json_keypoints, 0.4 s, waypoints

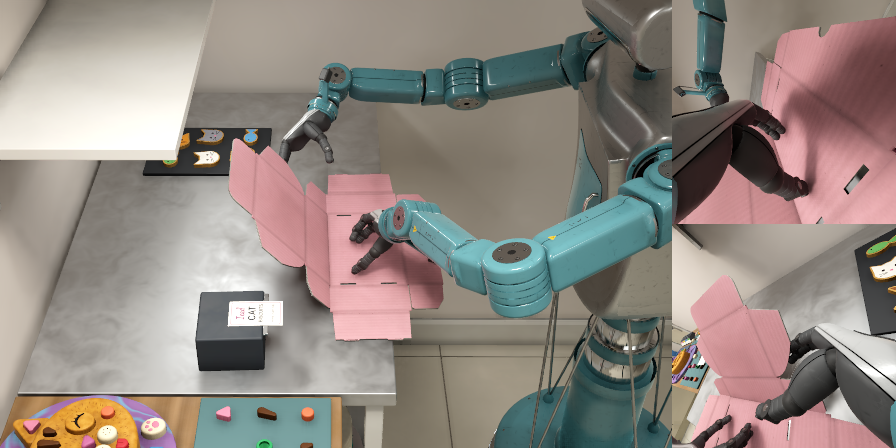R 661 -129 975, -26 93 -26, 89 13 -43, 76, tips 15 1 124, 21 92 125, 4 92 126. L 556 44 895, 56 -4 -83, 1 100 -4, 74, tips 11 -2 124, 18 -92 125, 4 -91 125. Base. Camera 572 1429 2015, 2 -80 -60, -100 -2 0
{"right": {"points": [692.5, -240.7, 1006.9, 618.5, -135.3, 995.9, 704.4, -123.0, 954.8], "thumb": [15.3, 0.9, 124.2], "index": [21.1, 92.1, 125.1], "middle": [3.8, 91.7, 125.6]}, "left": {"points": [489.5, 48.6, 995.1, 556.5, 90.9, 893.4, 555.7, -3.4, 897.5], "thumb": [10.7, -2.2, 123.9], "index": [18.1, -92.5, 125.0], "middle": [4.0, -90.6, 125.5]}, "base": [0.0, 0.0, 0.000]}

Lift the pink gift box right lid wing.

{"right": {"points": [702.9, -258.6, 1035.6, 617.8, -189.9, 966.6, 708.4, -167.7, 943.9], "thumb": [15.4, 1.8, 123.9], "index": [21.1, 92.0, 125.1], "middle": [3.8, 92.2, 125.1]}, "left": {"points": [515.4, 45.7, 996.6, 556.4, 91.1, 883.6, 557.4, -0.6, 884.3], "thumb": [15.1, -3.6, 124.5], "index": [21.1, -90.2, 126.1], "middle": [4.0, -91.1, 125.4]}}
